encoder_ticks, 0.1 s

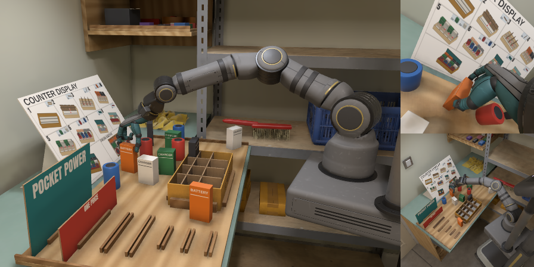R joints 11 61 49 64 -62 37 47, 667 190 89, -1 20 -98, 100 4 0, 31, tips 13 8 105, 13 68 105, 6 37 60. Torso joints 512. Base. Camera 5 933 461, 46 -83 -32, -87 -48 1
2169,2744,2607,2771,1345,2464,2584,31,13,8,105,13,68,105,6,37,60,512,0,0,2048

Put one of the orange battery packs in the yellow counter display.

2170,2744,2607,2771,1345,2464,2584,15,14,20,104,14,57,104,6,37,57,512,0,0,2048
